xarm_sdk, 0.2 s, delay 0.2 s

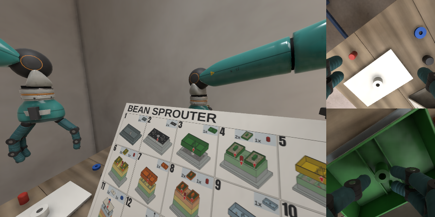R 580 -104 104, -3 -1 -100, -73 -68 3, 26, tips 0 -22 145, 12 21 147, -12 21 147. L 475 345 133, 1 0 -100, 46 -89 0, 101, tips 0 59 146, 12 -59 147, -12 -59 147. Base. Camera 201 4 313, 98 5 -20, 5 -100 0
right.set_servo_cartesian([580.2, -103.9, 104.2, 178.3, 0.6, -47.0])
right.set_gripper_position(177)
right.move_thumb(0.0, -22.1, 145.5)
right.move_index(11.5, 20.9, 146.6)
right.move_middle(-11.5, 21.4, 146.9)
left.set_servo_cartesian([474.7, 345.1, 132.7, 179.9, -0.5, 27.7])
left.set_gripper_position(679)
left.move_thumb(0.0, 59.2, 145.8)
left.move_index(11.5, -58.7, 146.7)
left.move_middle(-11.5, -58.6, 146.7)
base.move(0.0, 0.0, 0.0)

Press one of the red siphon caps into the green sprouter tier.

right.set_servo_cartesian([567.4, -168.4, 133.4, 179.0, 0.5, -46.9])
right.move_thumb(0.0, -22.3, 145.4)
right.move_index(11.5, 20.8, 146.6)
left.set_servo_cartesian([452.8, 368.2, 120.0, 179.8, -0.4, 17.5])
left.set_gripper_position(492)
left.move_thumb(0.0, 49.1, 145.7)
left.move_index(11.5, -39.3, 146.7)
left.move_middle(-11.5, -39.3, 146.7)
base.move(0.0, 0.2, 0.0)
